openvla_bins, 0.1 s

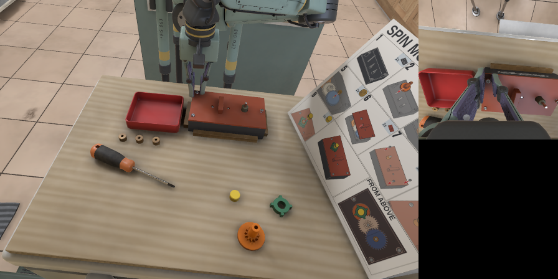R -31 -135 669, -8 63 78, 100 5 6, 14. Base. Camera 516, 7 -63 -78

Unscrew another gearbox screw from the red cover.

129 128 128 125 156 163 29 128 128 128
